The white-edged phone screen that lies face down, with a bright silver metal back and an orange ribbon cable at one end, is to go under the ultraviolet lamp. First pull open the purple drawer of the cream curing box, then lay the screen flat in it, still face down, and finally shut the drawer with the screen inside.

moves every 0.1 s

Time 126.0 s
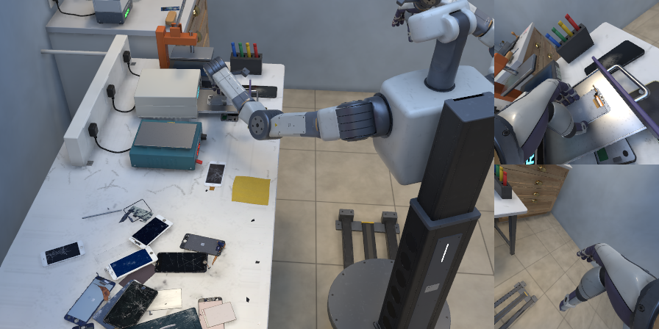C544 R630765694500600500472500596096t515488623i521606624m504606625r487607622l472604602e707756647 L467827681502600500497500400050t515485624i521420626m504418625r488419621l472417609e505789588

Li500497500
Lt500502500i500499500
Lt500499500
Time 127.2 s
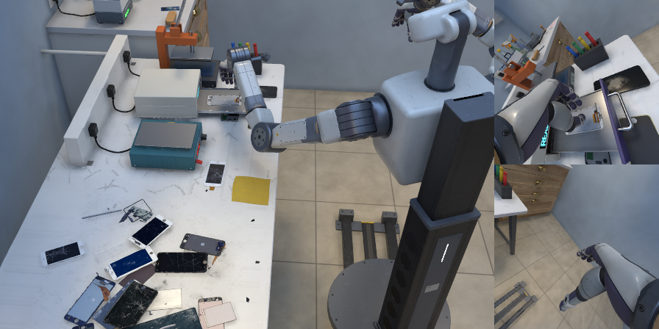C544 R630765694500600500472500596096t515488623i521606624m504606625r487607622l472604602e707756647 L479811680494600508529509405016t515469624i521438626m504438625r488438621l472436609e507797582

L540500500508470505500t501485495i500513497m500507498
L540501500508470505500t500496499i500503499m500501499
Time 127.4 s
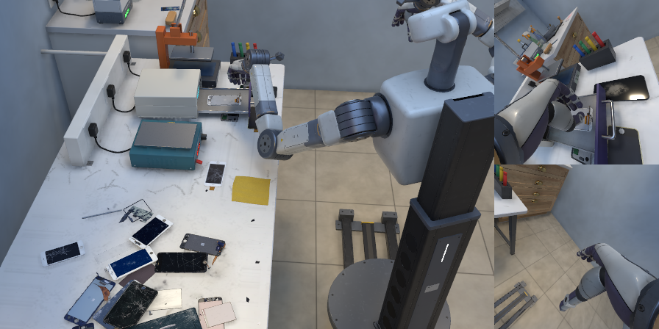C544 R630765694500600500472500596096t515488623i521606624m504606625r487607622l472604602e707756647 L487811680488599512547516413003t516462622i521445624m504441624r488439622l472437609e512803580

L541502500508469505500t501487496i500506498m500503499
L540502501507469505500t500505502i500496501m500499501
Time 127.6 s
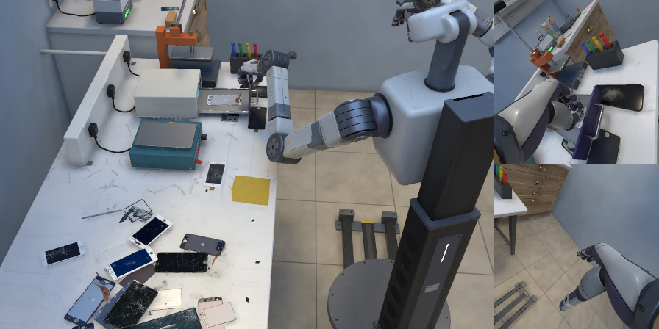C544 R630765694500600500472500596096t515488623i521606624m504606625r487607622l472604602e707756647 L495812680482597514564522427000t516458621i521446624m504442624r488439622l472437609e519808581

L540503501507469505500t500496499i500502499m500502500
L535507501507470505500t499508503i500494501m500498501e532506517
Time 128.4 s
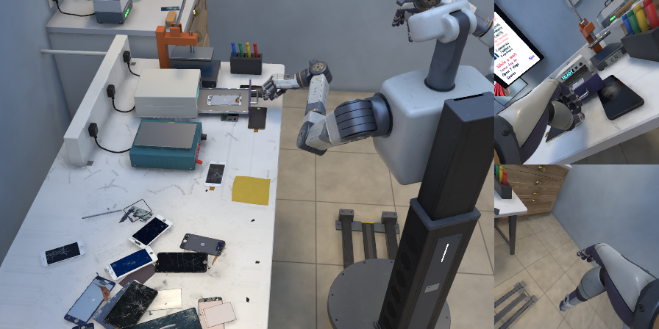C544 R630765694500600500472500596096t515488623i521606624m504606625r487607622l472604602e707756647 L509827681448585502585552496012t515466624i521439626m504440625r488439622l472437609e544809595

L480509500
L468501500500499500500
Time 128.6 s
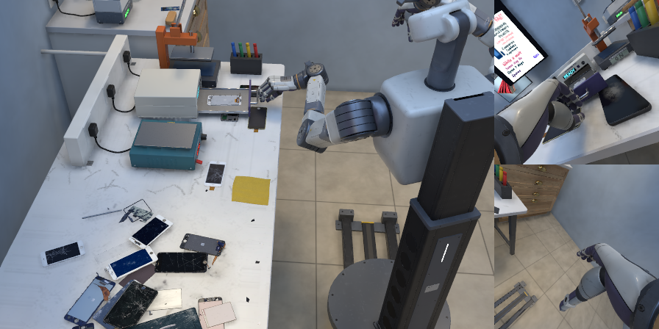C544 R630765695500600500472500596096t515488623i521606624m504606625r487607622l472604602e707756647 L505828681447585501585553498011t515466624i521439626m504441625r488439622l472437609e544808597

L460500500500500500500
L454501501
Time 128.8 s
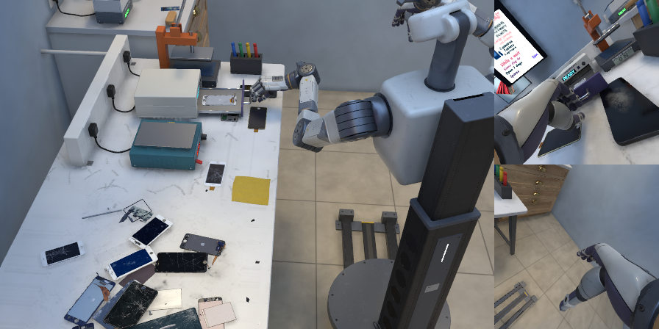C544 R630765694500600500472500596096t515488623i521606624m504606625r487607622l472604602e707756647 L496828681447585501585553498011t515466624i521439626m504441625r488439622l472437609e541807596

L452501502m500498501
L451501502
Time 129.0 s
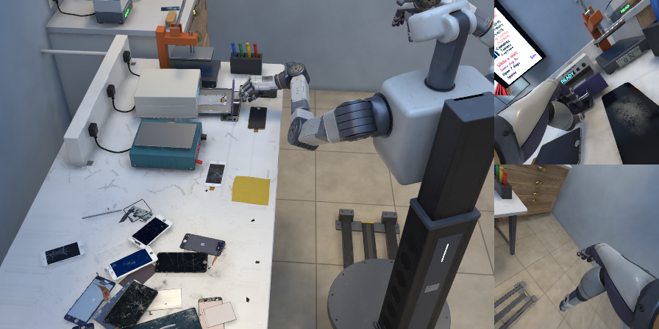C544 R630765694500600500472500596096t515488623i521606624m504606625r487607622l472604602e707756647 L486828682447585501585553498011t515466624i521439626m504441625r488439622l472437609e536805596

L450500501
L451500501
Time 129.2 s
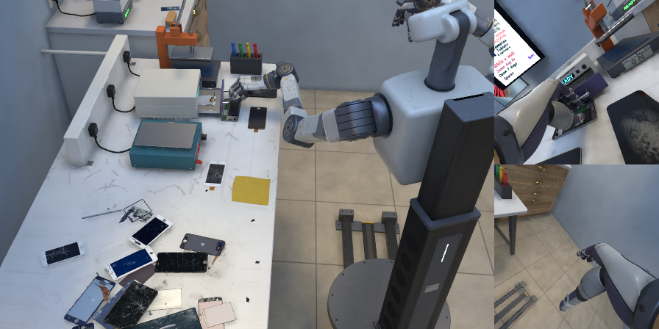C544 R630765694500600500472500596096t515488623i521606624m504606625r487607622l472604602e707756647 L476828682447585501585553498012t515467624i521439626m504440625r488439622l472437609e532803597

L454500501
L460500501
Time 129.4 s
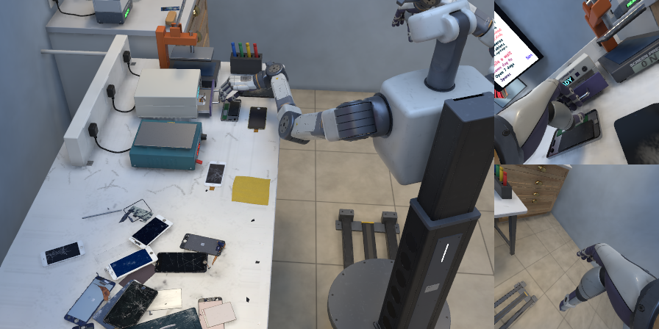C544 R630765694500600500472500596096t515488623i521606624m504606625r487607622l472604602e707756647 L467828682447585501585553498012t515467624i521439626m504440625r488439622l472437609e529800598

L467500501m499498501
L476501500
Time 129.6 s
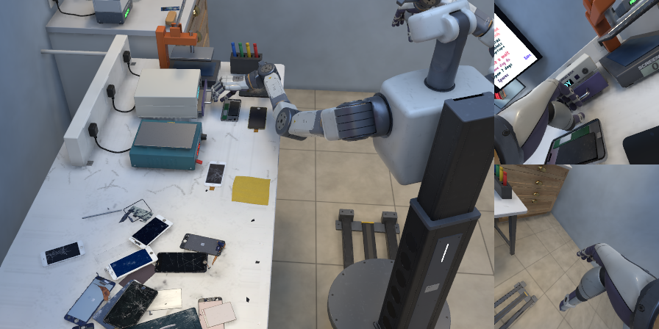C544 R630765694500600500472500596096t515488623i521606624m504606625r487607622l472604602e707756647 L460828682447585501585553498012t515467624i521439626m504439626r488439622l472437609e527797599

L484500500
L492500500m500501499
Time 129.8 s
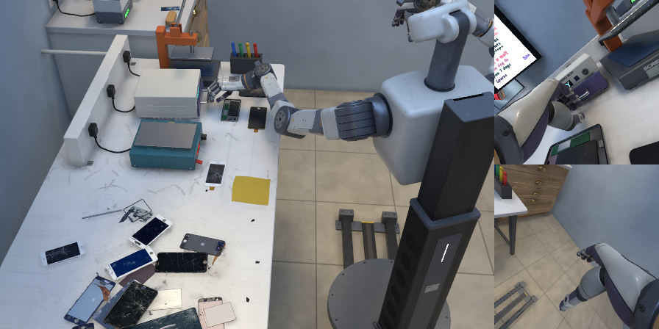C544 R630765694500600500472500596096t515488623i521606624m504606625r487607622l472604602e707756647 L458828682447585501585553498012t515467624i521439626m503440625r488439622l472437609e525795599

hold
hold
Lm501498501
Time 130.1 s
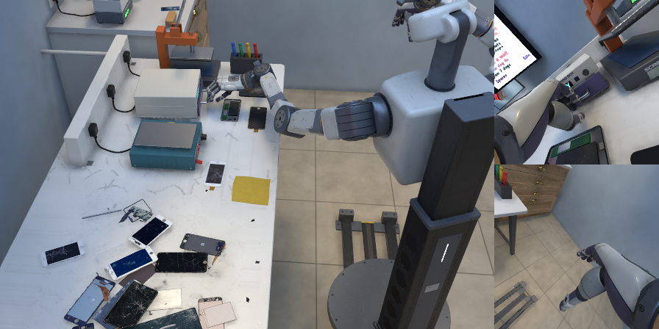C544 R630765694500600500472500596096t515488623i521606624m504606625r487607622l472604602e707756647 L457828682447585501585553498011t515467624i521439626m504441624r488439622l472437609e525795600

hold
Lm501497501
Lm500497501
hold
Lm500497502
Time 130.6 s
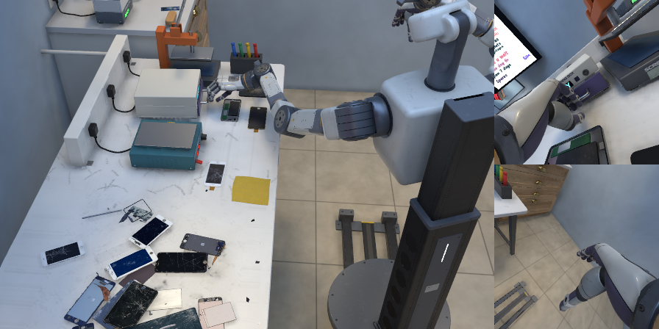C544 R630765694500600500472500596096t515488623i521606624m504606625r487607622l472604602e707756647 L457828682447585501585553498011t515467624i521439626m504441625r488439622l472437609e525795600

L506499500t500512500i500489499m500485501r500489500l500488500
L518496500t500517500i500484499m500476500r500486500l500485500
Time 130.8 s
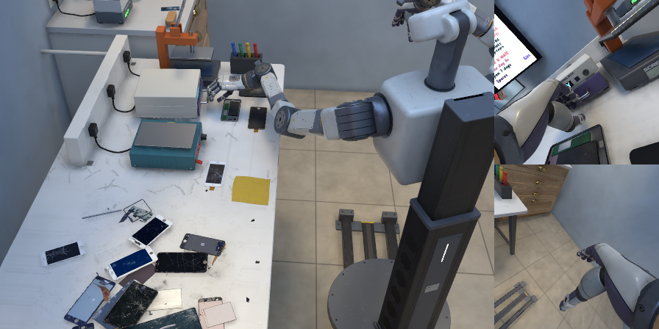C544 R630765694500600500472500596096t515488623i521606624m504606625r487607622l472604602e707756647 L459827682447585501585553498025t515473624i521433625m504432626r488433622l472430610e525796599

L529488500500500498500i500486500m500479499r500486500l500487499
L536477499500500496500m500494500r500493500e504509495
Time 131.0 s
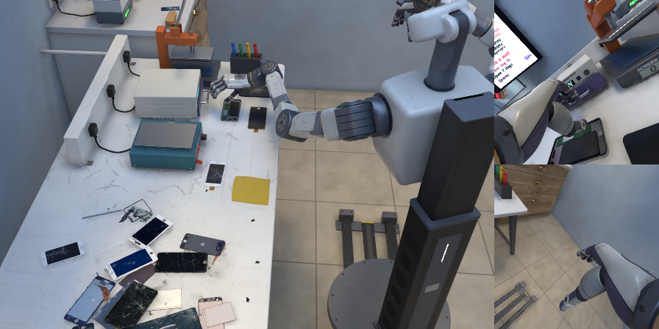C544 R630765694500600500472500596096t515488623i521606624m504606625r487607622l472604602e707756647 L465825682448586501586552498046t515482624i521424625m504418625r488424622l472422609e527798598

L537466499500500493500m500503500l500497500
L534462499499500491500m500505500
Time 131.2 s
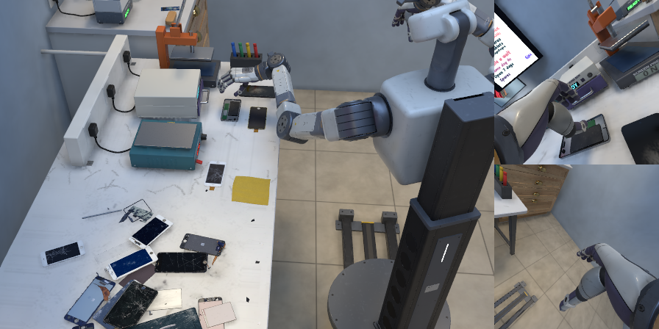C544 R630765694500600500472500596096t515488623i521606624m504606625r487607622l472604602e707756647 L473817682453588501588547498046t515483624i521423626m504421625r488423622l472421609e527799597

L529461500499500490500
L525464500500500491500
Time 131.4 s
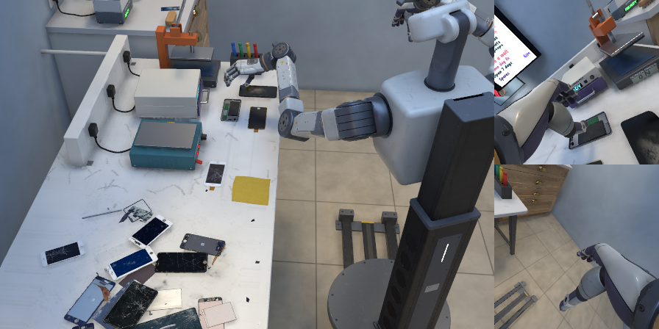C544 R630765694500600500472500596096t515488623i521606624m504606625r487607622l472604602e707756647 L479810682459591501591541498046t515484624i521423626m504422625r488423622l472420609e529798599

L518475499500500494500
L509487500
